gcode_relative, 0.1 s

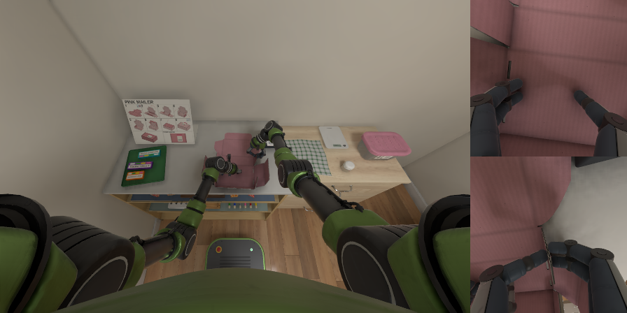R 644 -133 905, -17 1 -98, -9 -100 1, 0, tips 0 -9 130, 12 7 131, -12 9 131. L 542 33 881, 30 3 -95, -1 -100 -4, 80, tips 0 49 145, 12 -48 146, -12 -48 146. Base. Head 0 57. Camera 99 0 1753, 54 0 -84, 0 -100 0

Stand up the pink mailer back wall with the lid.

T1 G91 G1 X-3.8 Y3.0 Z2.6 A-0.2 B-2.8 C0.0 S0.3
T1 M100 (thumb) 0.0 3.5 -2.7
T1 M100 (index) 0.0 -1.9 -2.6
T1 M100 (middle) 0.0 -2.1 -2.9
T2 G91 G1 X0.0 Y0.0 Z0.0 A0.0 B0.0 C0.0 S82.4
